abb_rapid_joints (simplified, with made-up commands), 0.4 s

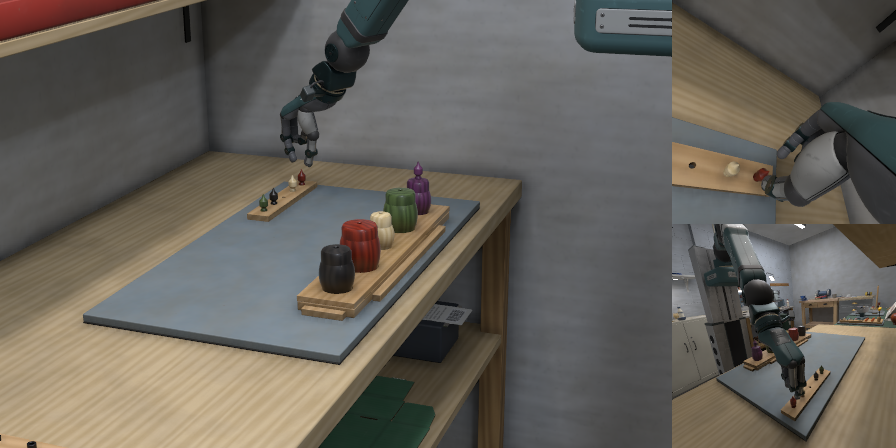R joints 26 91 48 4 0, 709 -299 76, 0 0 -100, 90 -44 0, 14, tips 15 26 124, 15 68 125, 6 43 74. Torso joints 844. Base. Camera -90 1494 623, 36 -88 -33, -93 -37 -2
MoveAbsJ [25.9,90.8,47.9,4.4,0.1], v10, fine, tool0;
g_MoveTo 14.5;
Set_thumb [15.3,26.2,123.8];
Set_index [15.3,68.0,125.3];
Set_middle [6.2,43.4,74.1];
Set_torso [844.5];
Set_base [0.0,0.0,0.0];

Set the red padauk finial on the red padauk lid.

MoveAbsJ [26.0,95.0,42.9,5.0,0.0], v60, fine, tool0;
g_MoveTo 10.2;
Set_thumb [15.3,28.7,124.3];
Set_index [15.3,64.5,124.8];
Set_middle [6.3,43.5,74.1];
Set_base [-0.1,0.0,0.0];
